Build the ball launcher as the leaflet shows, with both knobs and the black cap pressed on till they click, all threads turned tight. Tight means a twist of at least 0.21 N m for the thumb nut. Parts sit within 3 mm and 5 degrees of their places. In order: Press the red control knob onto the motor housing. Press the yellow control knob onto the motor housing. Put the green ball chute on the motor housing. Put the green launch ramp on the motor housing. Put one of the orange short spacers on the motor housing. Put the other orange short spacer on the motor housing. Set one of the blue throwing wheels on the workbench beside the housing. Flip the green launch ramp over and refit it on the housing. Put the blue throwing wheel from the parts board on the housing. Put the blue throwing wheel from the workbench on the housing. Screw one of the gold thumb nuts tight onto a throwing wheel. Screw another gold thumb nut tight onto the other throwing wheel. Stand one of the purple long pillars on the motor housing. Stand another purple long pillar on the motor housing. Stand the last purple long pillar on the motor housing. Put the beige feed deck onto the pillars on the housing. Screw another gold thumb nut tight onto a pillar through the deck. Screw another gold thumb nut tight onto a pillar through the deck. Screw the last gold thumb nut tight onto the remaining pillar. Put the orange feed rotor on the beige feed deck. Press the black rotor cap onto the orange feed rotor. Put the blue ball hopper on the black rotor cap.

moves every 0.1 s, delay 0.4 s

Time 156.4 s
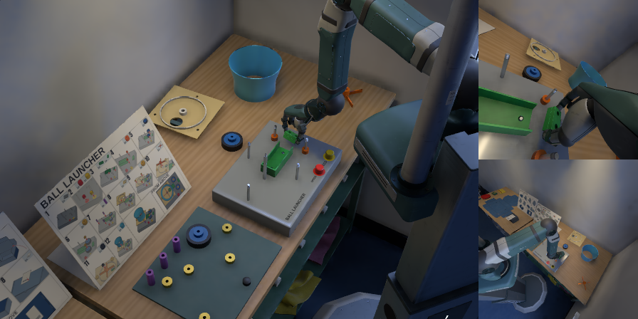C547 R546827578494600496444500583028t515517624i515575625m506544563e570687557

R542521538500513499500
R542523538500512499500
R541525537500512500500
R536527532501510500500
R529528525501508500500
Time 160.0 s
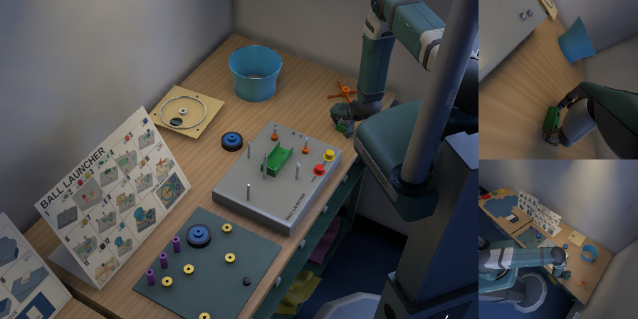C547 R591848606525594521436499577028t515517624i515575625m506544563e599709575

R500501499506494496500
R500501499503497498500
hold
hold
Rt500504500i500495500
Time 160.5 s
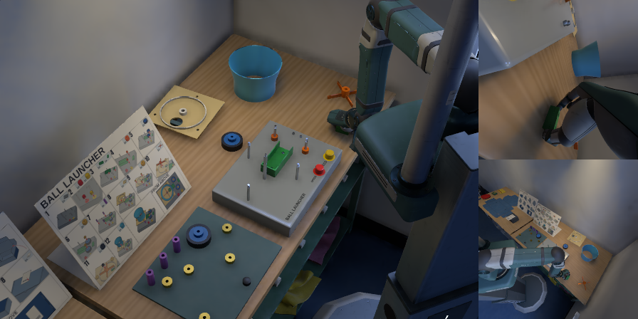C547 R590848606532584544419500559028t515517624i515575625m506544563e597714574

Rt500501500i500500501
Rt500498500i500502500
Rt500496500i500504500
Rt500493500i500507499m500499503
Rt500495500m500500506
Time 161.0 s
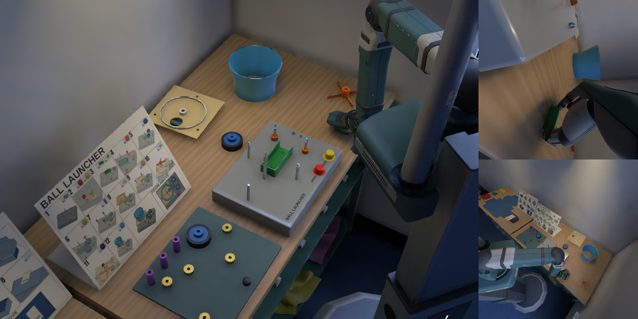C547 R590848605533582547418500557028t515517624i515575625m506544563e596715574

Rm500500506
Rm500500506
Rm500500505
hold
R500500500501499499500m500500502
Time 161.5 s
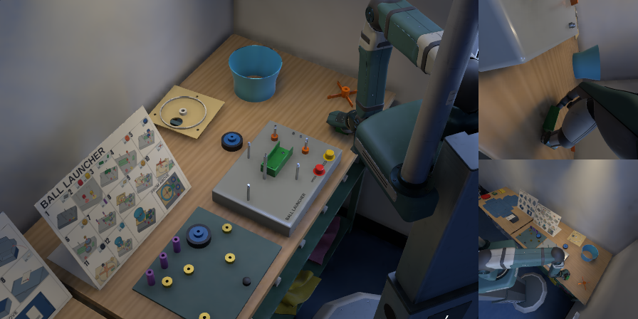C547 R590848605533582547418500557037t515511624i515582625m506544566e597715574

R500500499503497498500
R500501498506495496500
R500501497509493494500
R500502497511492494500
R499502496512492494500
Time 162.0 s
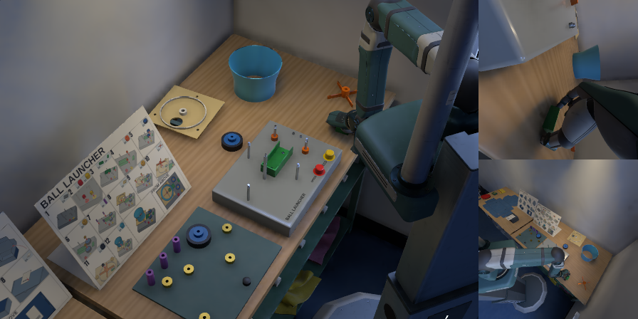C547 R590848605533582548418500557039t515510624i515583625m506544573e597715574

R499502497511493494500
R500501498510494495500
R500501498507496497500
R500501499504498498500
R500501499502499499500
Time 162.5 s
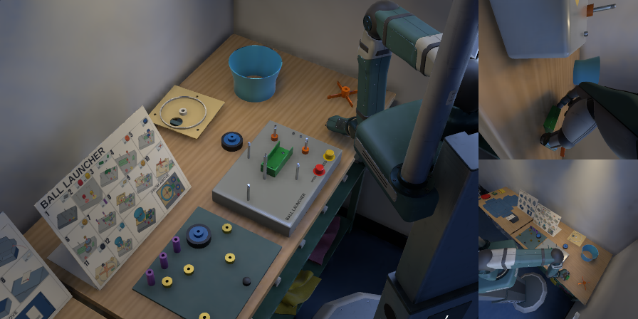C547 R590848605533570563412500547039t515510624i515583625m506544574e596721572

hold
R500500500501500500500
hold
hold
hold
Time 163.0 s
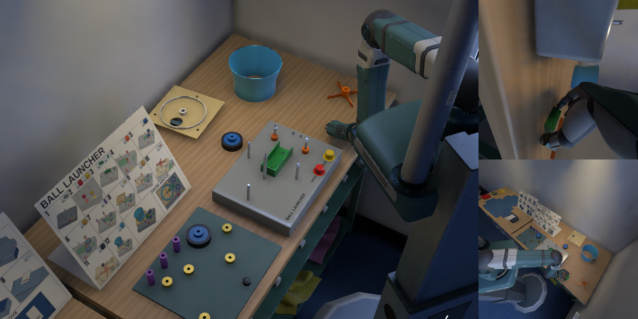C547 R590848604533561572409500541039t515510624i515583625m506544574e595726571

R499500502t500505500i500494500
R499500504
Rt500505500
Rt500504500i500495500
R500500500t500504500i500495500
hold
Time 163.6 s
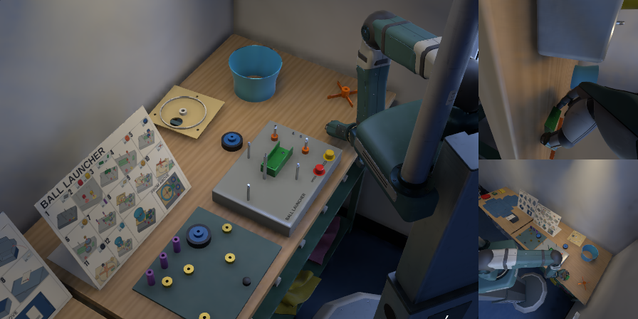C547 R590848605532560573409500541035t515512624i515580625m506544574e595726571

Rt500501500i500499500
Rt500504500i500496500m500500499
R500495500499501501500t501508499i501492499m500500497
R500490500496502502500t501509499
R500488502492504504500t500511498i501490498m500500497
R500488503487507506500m500500497
R500491504483511509500t500510499m500500497
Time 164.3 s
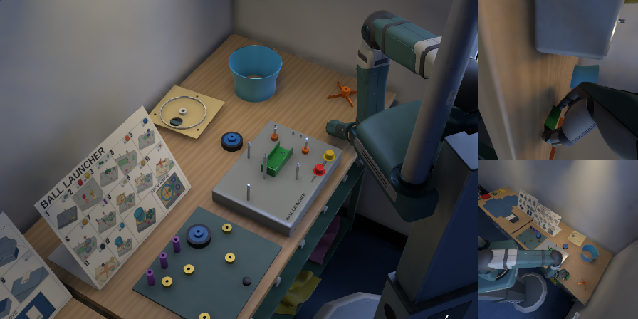C547 R590848605532560573409500541028t515516624i515575625m506544574e595726571

R501494504481515512500m500500497
R501497504480518513500
R501497504481519514500m500500497
R501498504484521515500
R502498503486522515500m500500497
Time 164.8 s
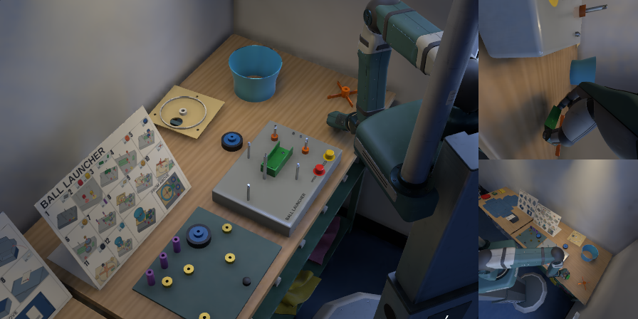C547 R590844606533574558413499550026t515518624i515574625m507544569e596715573

R502499503487523515500
R502498503489524515500
R503499503491524516500m500501499
R503499502493524516500
R503500501494525516500
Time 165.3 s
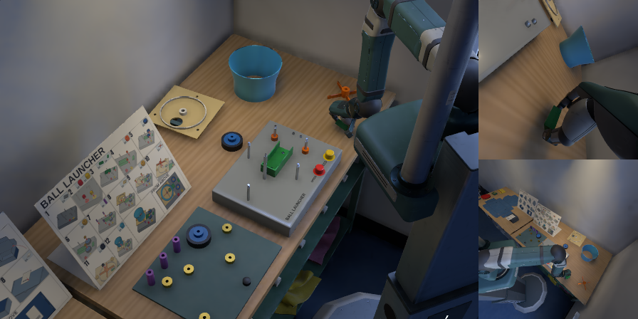C547 R590844606525594522436499577026t515517625i515573625m507544565e598705575

R503500501495525517500
R504500501497525517500
R504500500499524517500
R504501499501524518500
R504501498502524519500
